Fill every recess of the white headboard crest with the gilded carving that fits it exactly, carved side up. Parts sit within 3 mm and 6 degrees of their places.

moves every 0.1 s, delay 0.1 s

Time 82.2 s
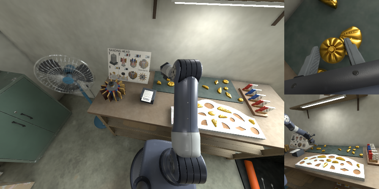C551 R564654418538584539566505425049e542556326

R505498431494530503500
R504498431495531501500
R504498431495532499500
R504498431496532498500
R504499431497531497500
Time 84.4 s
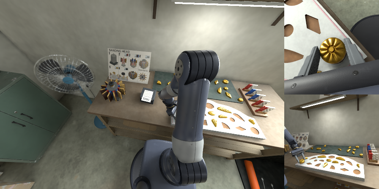C551 R569663326556574463444501417049e538542312

R501505500
R500505500
R500506499
R500506499
R501504499
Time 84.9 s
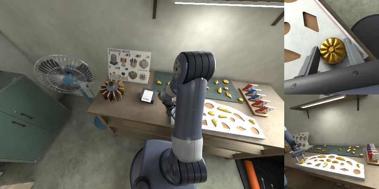C551 R569666326556574463444501417049e538545315

R501501499501500501500
hold
hold
R501501499500500500512
hold
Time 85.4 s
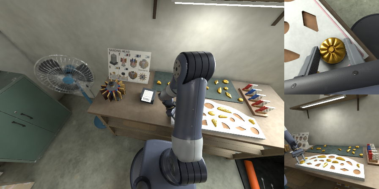C551 R569666326556574463444501417050e538544315

hold
hold
hold
hold
R501497499
R501492499
